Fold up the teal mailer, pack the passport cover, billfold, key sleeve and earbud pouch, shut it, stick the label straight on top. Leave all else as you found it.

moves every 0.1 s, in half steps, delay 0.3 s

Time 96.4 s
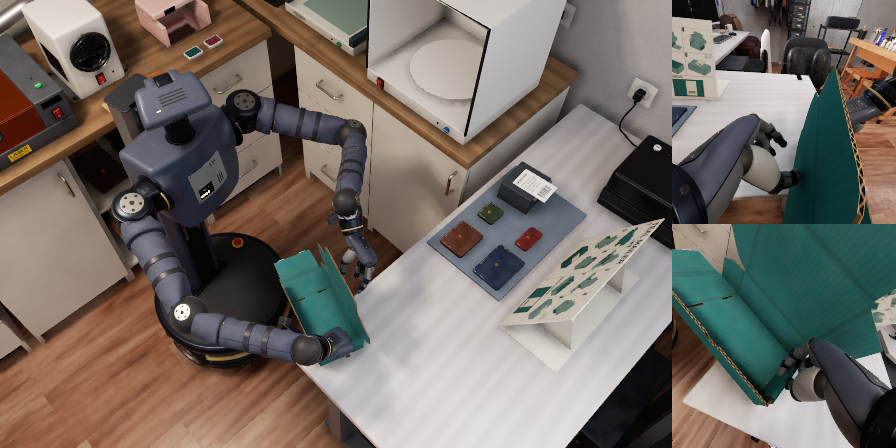C555 R495892416496600498573504569000t503553619i521560623m506546562r489543556l478541551e407849422 L508871456464576446417501556024t518481625i515426626m507456574r491460566l479461560e510853575

R502506498496488498500 L530492521499510490500t497499500
R502506498496486500500 L536490527499510490500
R502506498496486500500 L543486534501512490500
R500504498496486500500 L548482541501512488500e503484536
R500504498494486499500 L548482547499510488500e502484542
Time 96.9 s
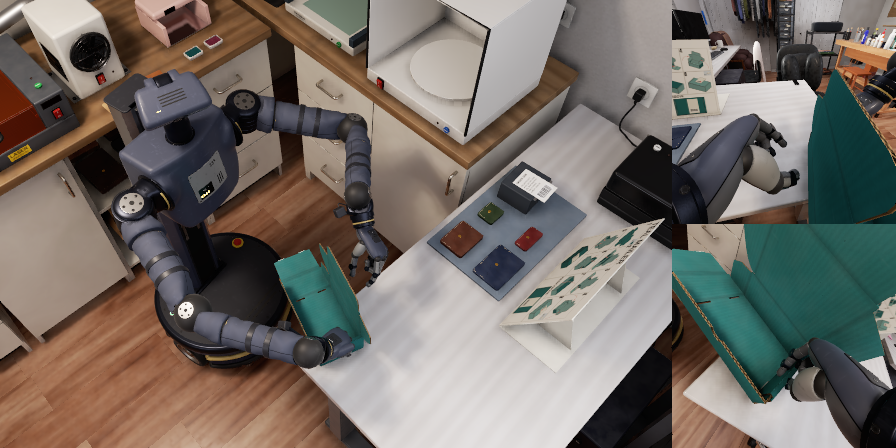C555 R495892416497600498567503575000t504553619i521560623m506546562r489543556l478541551e410848424 L516869461467580449423509564024t515480625i515426626m507456574r491460566l479461560e510851579

R500504498494486499500 L547486555499510490500e499490548
R500504498496484500500 L548488565501510490500e497494552
R502506496496484502500 L551490575501510490500e495494556
R500504496496484502500 L552490583501512490500
R500504498496486500500 L552490589501512490500
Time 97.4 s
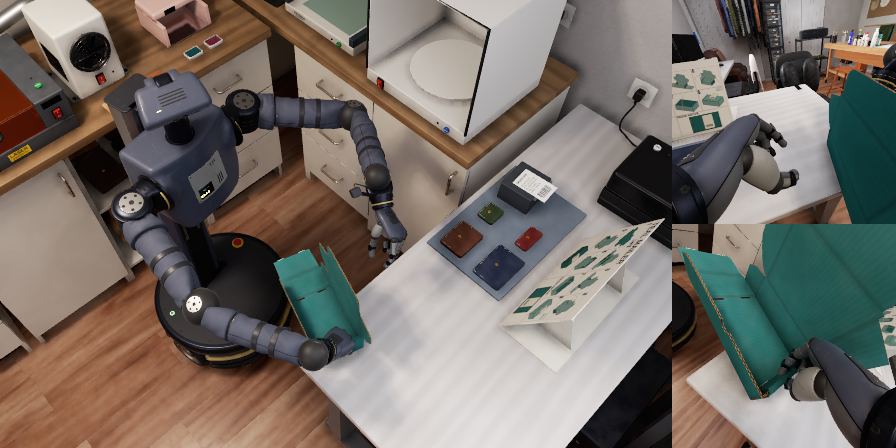C555 R495892416498600497556503583000t504552620i520561624m506546561r489543556l478541551e415847427 L529865474471583453432517571024t515480625i515426626m507456574r491460566l479461560e511848590

R500506498496492500500t514527486i500476488 L552490589499510490500
L552488589499510488500
L554490589501512488500
L550490583501512490500
L531494551
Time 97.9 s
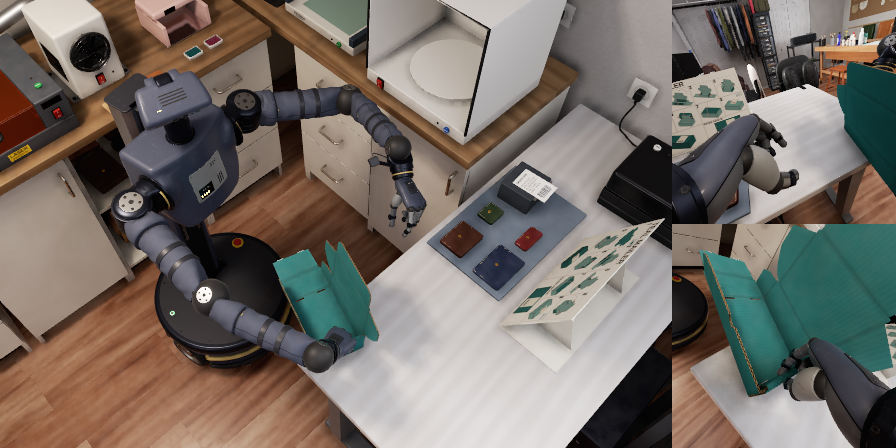C555 R495892415498600497546504589000t505551620i520561624m506545562r489543556l478541551e420844432 L543862498475586455441523577024t515480625i515426626m507456574r491460566l479461560e508848606

hold
hold
hold
L500500500
hold
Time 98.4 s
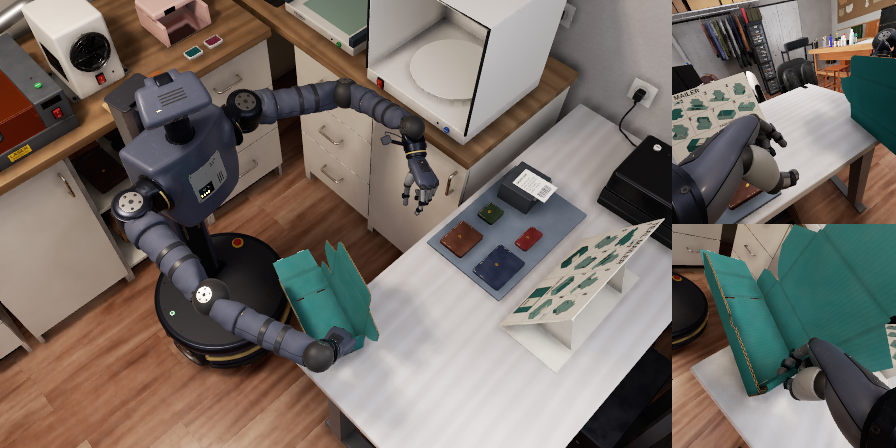C555 R495892415499600496546504589000t505551620i520561624m506546562r489543556l478541551e420844432 L552860512477587457447526581024t515480625i515426626m507456574r491460566l479461560e505848614

L477492492502494500500e497488512
L438478476502486500500e494476524
L411468466504478500500
R498506498498500502500 L403466461504476500500
L403464461504476500500
L403466463504476502500
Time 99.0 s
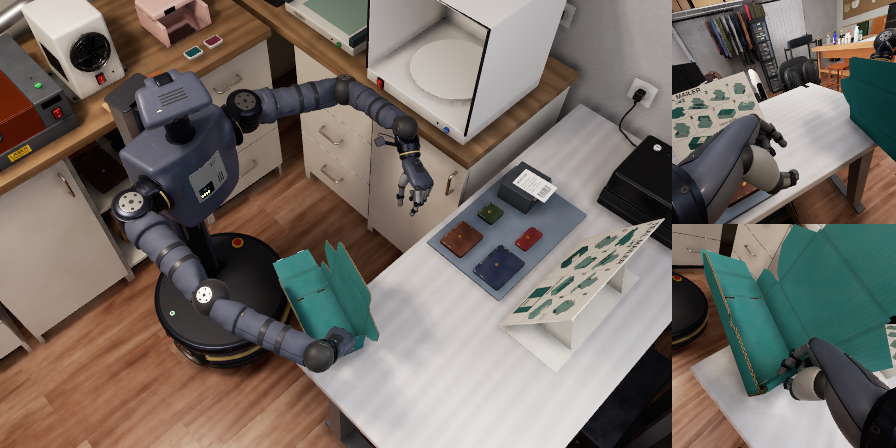C555 R495892415499600496546504589000t505551620i520561624m506546562r489543556l478541551e420844432 L545858510479588457443525578024t515480625i515426626m507456574r491460566l479461560e505845616

L403466463504476502500
Rt513528485 L403466461504476500500
L403466461504478500500
L403468461504478502500
L406474457504476502500e518456397
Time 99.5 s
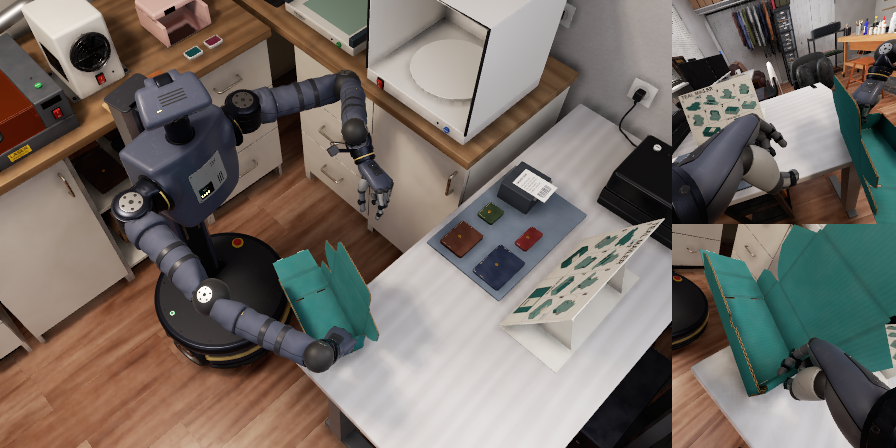C555 R495892415498600497546504589000t505551620i520561624m506546562r489543556l478541551e421844432 L519849499489589456427522564024t515480625i515426626m507456574r491460566l479461560e507839613

L406482453504476502500e509452382
L408494451504476502500e498456373
L413508448504476500500e484460366
L415520442504478500500e470452369
L415530438504478502500e455438377
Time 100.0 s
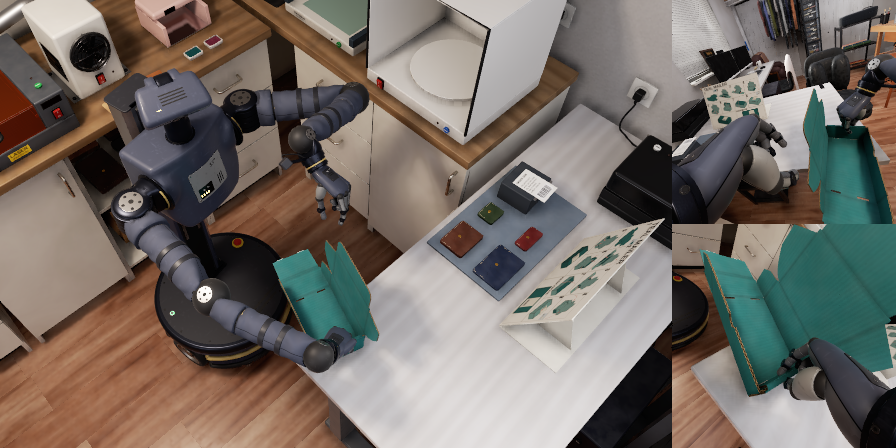C555 R495892415498600497546504589000t505551620i520561624m506546562r489543556l478541551e421844432 L493841488498591458414520547024t515480625i515426626m507456574r491460566l479461560e511829586

L425538439504478502500e444428392
L440546438504478500500e435430403
L458556438502484500500e441458418
L480568438502492500500e462504436
L498578438e481536450
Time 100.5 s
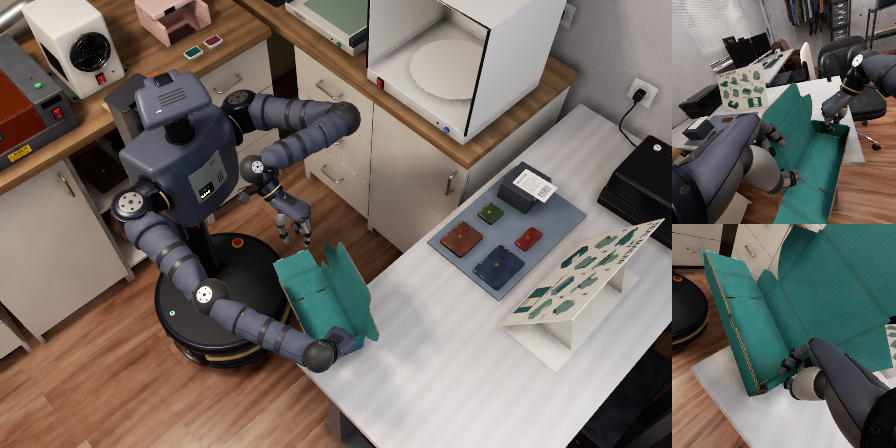C555 R495892415499600497546504589000t505551620i520561624m506546562r489543556l478541551e421844432 L470847472506592461406518528024t515480625i515426626m507456574r491460566l479461560e502814552

L510584439e488550459
L513582445e493554467
L512576453e496564474
L511570467e503578484
L509564485e509590495
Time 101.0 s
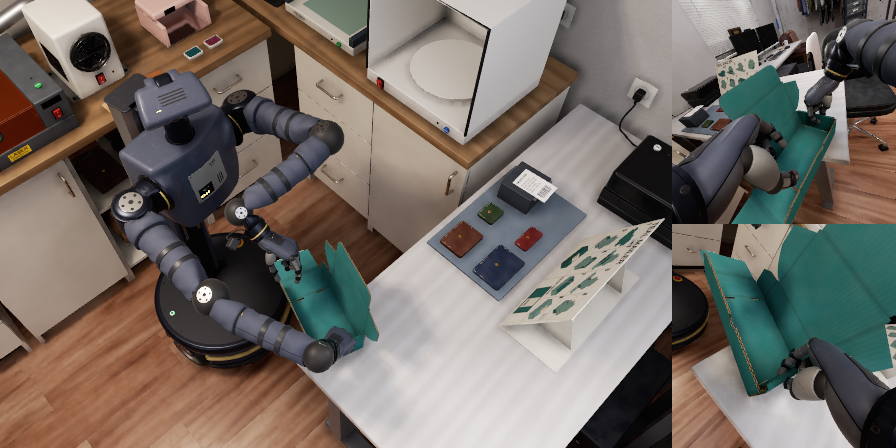C555 R495892415498600497546504589000t505551620i520561624m506546562r489543556l478541551e421844432 L465867455509593464404518520024t515480625i515426626m507456574r491460566l479461560e492815534

L509558495e508578501
L508554499
L504542498
L502520498
L500504500
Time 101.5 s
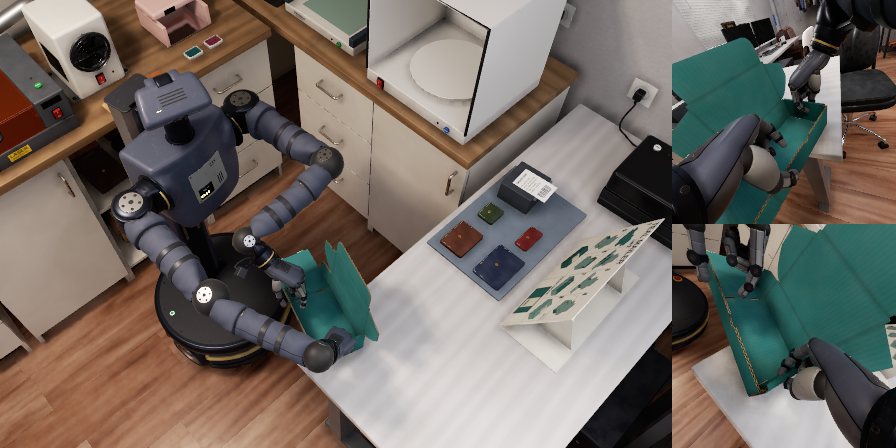C555 R495892415498600497546504589000t505551620i520561624m506546562r489543556l478541551e421844432 L468885448509593464404518521024t515480625i515426626m507456574r491460566l479461560e492835530

hold
hold
L513500507500504500500
L529500517500506500500
L534500521500506502500
L534500519500506502500
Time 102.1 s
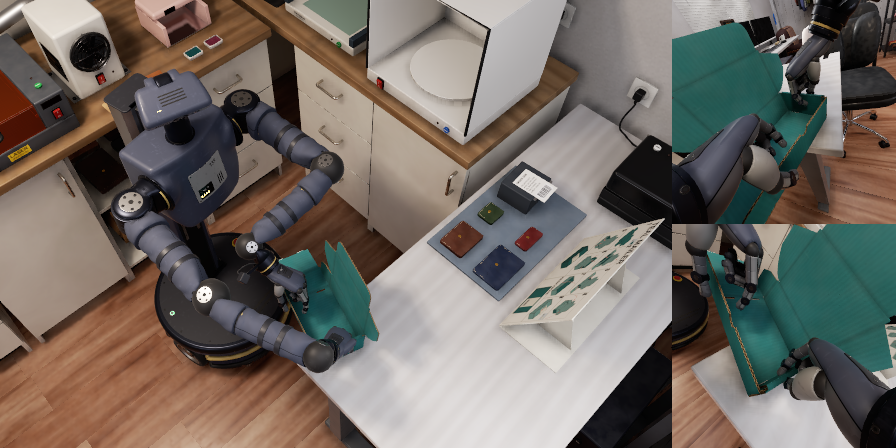C555 R495892415499600497546504589000t505551620i520561624m506546562r489543556l478541551e421844432 L468891447509593463404518520024t515480625i515426626m507456574r491460566l479461560e492839530

L537500517500510500500e528488541
Rt512529484i500477489 L538500520500512498500t500497499
L542500518500512500500t500496499
L545502516500512500500
L545500514500514500500t500496500
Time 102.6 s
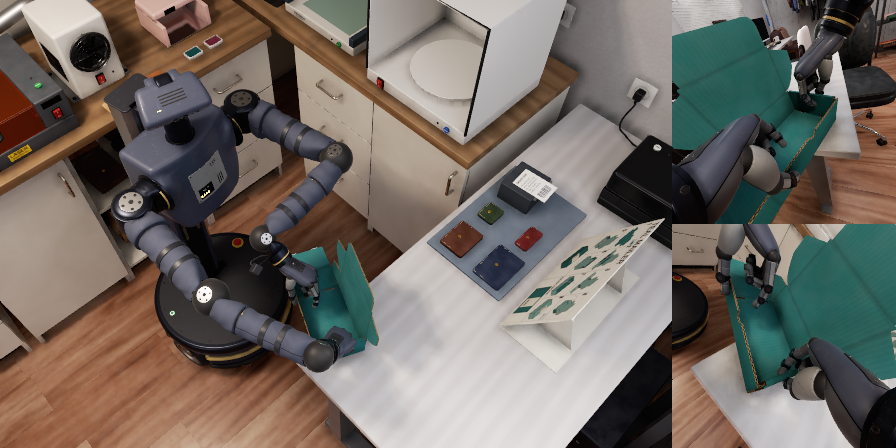C555 R495892415499600496546504589000t505551621i520561624m506546562r489543556l478541551e421844432 L477891452506593463405517527026t515482625i515426626m507456574r491460566l479461560e499838540

L543500512500514500500
Ri504474489 L545500508500512500500e518490544
L546500504500512500500t500495499e516490542
L546500502500514500500e513494537
Rt510531482 L546500500498514500500t500495499e511496535
